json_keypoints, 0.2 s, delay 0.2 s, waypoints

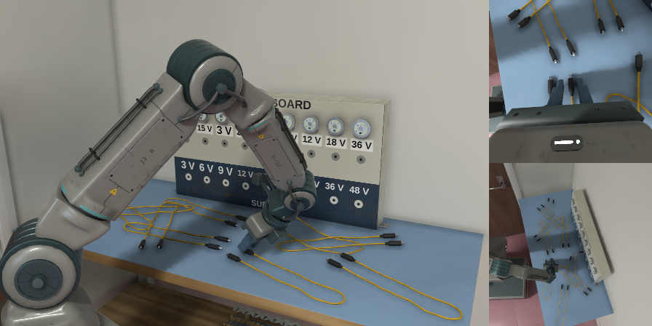R 542 -4 26, 3 65 -76, 100 -6 -1, 26. Base. Camera -253 -696 545, 72 63 -29, 66 -75 -2
{"arm": {"points": [538.3, -81.9, 117.6, 519.4, -3.0, 26.3, 565.2, -5.8, 25.9]}, "base": [0.0, 0.0, 0.000]}

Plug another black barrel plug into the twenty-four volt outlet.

{"arm": {"points": [538.9, -80.8, 109.0, 520.1, -2.4, 17.2, 566.0, -5.0, 17.0]}, "base": [0.4, 0.0, 0.000]}
